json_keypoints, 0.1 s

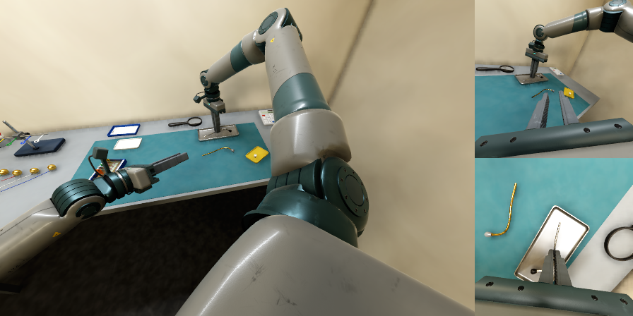R 579 -619 18, -4 1 -100, 94 -34 -5, 4. L 462 -291 149, -6 -96 -27, -88 -7 46, 26. Camera 99 -71 529, 38 -59 -71, -84 -54 0
{"right": {"points": [584.1, -620.4, 137.4, 567.5, -614.9, 18.1, 590.2, -623.0, 17.0]}, "left": {"points": [469.6, -175.8, 181.4, 441.9, -292.7, 159.6, 482.4, -289.3, 138.2]}}

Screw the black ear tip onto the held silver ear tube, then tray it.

{"right": {"points": [584.2, -619.6, 137.8, 562.9, -612.5, 18.7, 594.9, -624.0, 17.1]}, "left": {"points": [469.9, -175.7, 181.2, 441.9, -292.6, 159.6, 482.4, -289.4, 138.3]}}
